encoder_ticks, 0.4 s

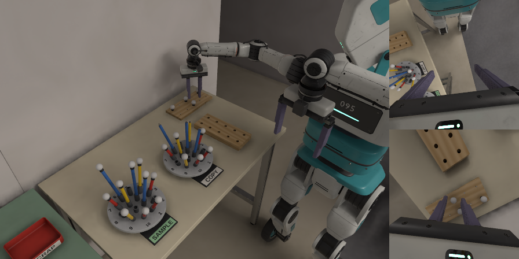R joints 115 115 -106 79 -100 95 -95, 189 -713 90, 1 2 -100, 86 -50 0, 42. L joints 128 7 -93 83 -52 96 -102, 372 -29 357, 0 0 -100, 0 100 0, 128. Torso joints 395. Base. Camera 1049 285 988, -50 -57 -65, -75 66 0
3362,3353,840,2944,908,3131,972,42,3508,2125,994,2998,1453,3141,886,128,395,0,0,2048

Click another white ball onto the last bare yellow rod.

3364,3350,804,2913,895,3091,916,42,3508,2126,994,2999,1453,3141,887,128,395,0,0,2048
